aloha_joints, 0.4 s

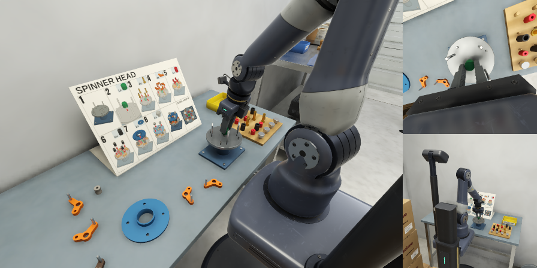R joints 17 12 127 5 30 -21, 340 -76 919, 20 -1 -98, -2 -100 1, 23. Torso joints 492. Base. Camera 43 424 1314, 51 -62 -60, -76 -65 3
[0.301, 0.209, 2.209, 0.091, 0.529, -0.360, 0.21, 0.492, 0.000, 0.000, 0.000]

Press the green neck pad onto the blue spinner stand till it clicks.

[0.301, 0.234, 2.219, 0.097, 0.495, -0.367, 0.00, 0.492, 0.000, 0.000, 0.000]
